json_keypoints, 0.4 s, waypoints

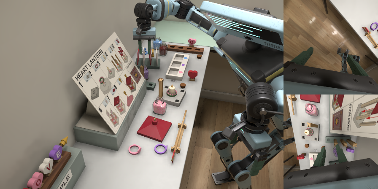R 541 -311 239, 2 11 -99, 96 -29 -1, 33. L 418 436 268, 0 0 -100, 0 -100 0, 110. Base. Camera 803 856 889, -16 -77 -61, -97 22 -3
{"right": {"points": [537.9, -324.8, 358.4, 515.4, -303.7, 239.5, 565.8, -318.8, 238.9]}, "left": {"points": [418.4, 436.3, 388.3, 418.5, 371.3, 268.3, 418.4, 501.3, 268.3]}, "base": [0.0, 0.0, 0.000]}

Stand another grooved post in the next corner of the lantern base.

{"right": {"points": [545.2, -350.2, 326.9, 528.9, -322.6, 208.3, 574.9, -348.1, 207.7]}, "left": {"points": [418.4, 436.2, 388.1, 418.5, 371.2, 268.1, 418.4, 501.2, 268.1]}}
